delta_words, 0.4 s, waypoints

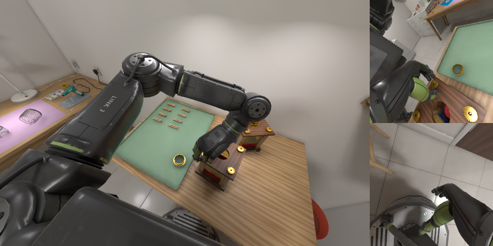R 267 979 -258, -37 77 52, 51 64 -57, 96, tips 15 -12 123, 21 106 124, 4 106 125, -13 107 122, -28 104 102. L 73 402 215, -1 100 0, 91 1 43, 31, tips 15 -24 125, 24 -70 125, 6 -70 126, -10 -40 66, -22 -40 59. Base. Head 19 48. Camera 1424, 0 74 67, 100 0 0

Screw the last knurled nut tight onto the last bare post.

R left 1 tipaway 0i500500500r500500500 L down 4 close 1t500501500i500500500m500499500r500500500l501501501 B500499500
